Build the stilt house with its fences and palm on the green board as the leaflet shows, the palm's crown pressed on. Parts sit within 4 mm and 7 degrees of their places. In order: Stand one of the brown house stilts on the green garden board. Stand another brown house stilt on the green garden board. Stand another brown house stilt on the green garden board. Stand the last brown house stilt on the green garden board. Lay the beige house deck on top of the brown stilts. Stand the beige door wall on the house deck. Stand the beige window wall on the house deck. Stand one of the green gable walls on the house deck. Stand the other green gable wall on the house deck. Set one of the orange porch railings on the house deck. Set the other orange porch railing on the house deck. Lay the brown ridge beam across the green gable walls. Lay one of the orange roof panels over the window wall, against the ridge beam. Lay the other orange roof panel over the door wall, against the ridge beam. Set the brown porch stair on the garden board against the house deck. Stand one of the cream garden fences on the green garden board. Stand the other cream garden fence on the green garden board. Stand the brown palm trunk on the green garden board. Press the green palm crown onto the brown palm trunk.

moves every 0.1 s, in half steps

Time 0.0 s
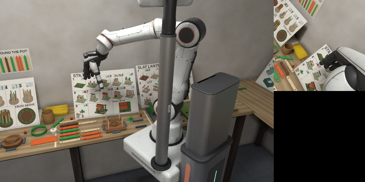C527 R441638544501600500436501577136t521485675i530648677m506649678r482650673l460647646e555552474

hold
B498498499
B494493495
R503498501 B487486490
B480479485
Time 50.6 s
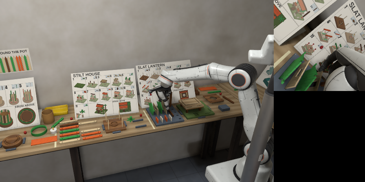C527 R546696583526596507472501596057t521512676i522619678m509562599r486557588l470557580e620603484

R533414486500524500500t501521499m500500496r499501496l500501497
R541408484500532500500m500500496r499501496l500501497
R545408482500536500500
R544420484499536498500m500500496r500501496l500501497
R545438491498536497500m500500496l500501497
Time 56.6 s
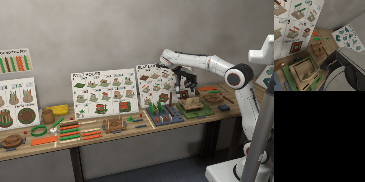C527 R578674578518596481573500568076t521500677i522633678m509562605r486557594l470555585e618606490

R453492485502464503500
R452494488502466503500
R453496490502466503500
R454498492502466503500
R454500492502466503500
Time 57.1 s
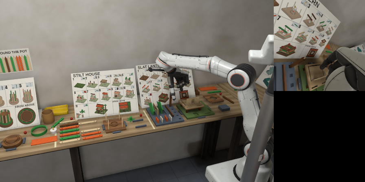C527 R565673576522597489546500589076t521500677i522633678m509562605r486557594l470555585e619604485

R452500493500464504500
R455506493500466504500
R453510494500466504500
R452516497502464503500
R453522501502464503500
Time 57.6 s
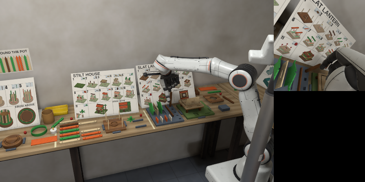C527 R551676575524597496514500599077t521500677i522633678m509562605r486557594l470555585e619603482

R451534502500466504500
R449544508500466504500
R449554511500466504500
R450560512500466504500
R459560512500470504500
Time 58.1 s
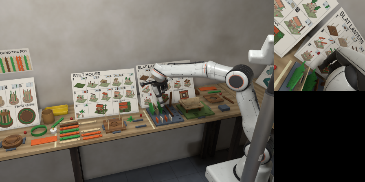C527 R536689577523597504480501598077t521500677i522633678m509562605r486557594l470555585e615605484

R474554510500480504500
R488536507500490504500
R498516501
hold
hold
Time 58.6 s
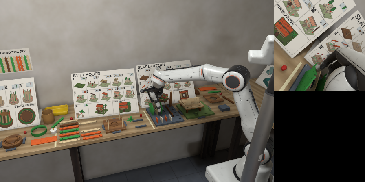C527 R532697579521598505471501596076t521500677i522633678m509562605r486557594l470555585e613606486

hold
R503498501
hold
R503498501
R503498501
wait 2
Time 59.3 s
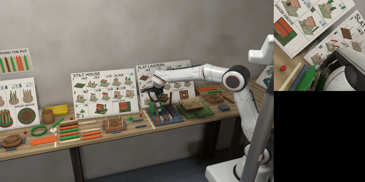C527 R532698579521598505471501596076t521500677i522633678m509562605r486557594l470555585e613606486

R502508499t501503500i500498500
R502518499t501505500i500496500
R503516498t500505500
Rt500505500i500496500
Rt500505500i500496500
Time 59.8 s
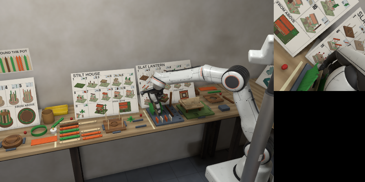C527 R532700579521598505471501596068t521506677i522628678m509562605r486557594l470555585e613606486

Rt500505500i500496500
Rt500505500i500496500
Rt500504500i500496500
Rt500504500i500496500
Rt500504500i500496500
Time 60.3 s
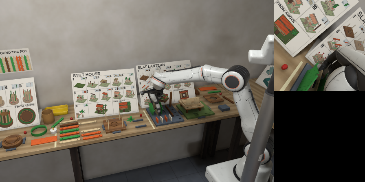C527 R532700579521598505471501596059t522512677i522623678m509562605r486557594l470555585e613606486

hold
Rt500511500i500489500m500500497r500501497l500501497
Rt501519499i501482499m500499495r500500496l501500496
Rt501520499i501480499r500500496l501501496
Rt501522499i501479499m500500495r500500496l501501496
R501496497t501522498m500500495r500500496l501501496
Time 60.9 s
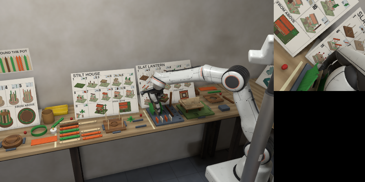C527 R532700579521598505471501596056t521513677i521621678m509561600r486557589l470556580e613606486

Ri502479499r500500496
Rm500500496r500501496l500501497
Rm500500496r499501496l500500497
Rm500500496r499501496l500501497
R503482501m500501497r499501497l500501497
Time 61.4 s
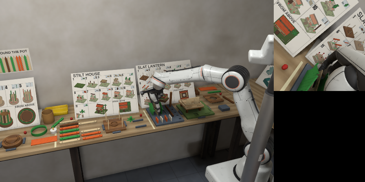C527 R532700579521598505471501596056t522514677i522621678m509561592r486558582l470558574e613606486

R504456500
R508426502500504500500m500502498r500502498l500501499
R515404506500510500500
R521394509500516500500
R526390509500520500500m500501499r499502499
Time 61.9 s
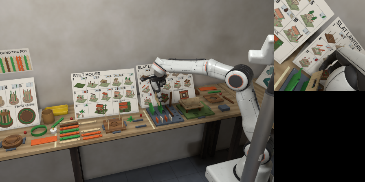C527 R535677581521598504480500598057t522514677i522621678m509563590r486560580l469559573e616604484

R534404511500526500500
R544428517499532498500
R549452521499536498500
R549472523499538498500
R550484520501538497500
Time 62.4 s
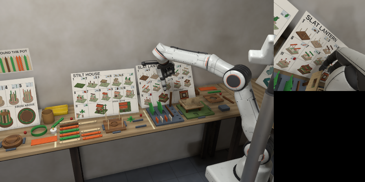C527 R546662585520598497511500599058t522514677i522621678m509564589r485561580l469559573e615606487

R550492520501538497500
R551496522499538498500
R551500522499538498500
R551502522499538498500
R550500520499538498500
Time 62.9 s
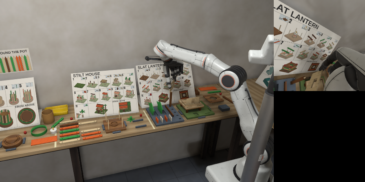C527 R559661591518598491545500589058t522514677i522621678m509564589r485561580l469559573e612609493

R550500520499538498500
R551500522501538497500
R551500522501538497500
R552500519499538498500
R553504521499538498500
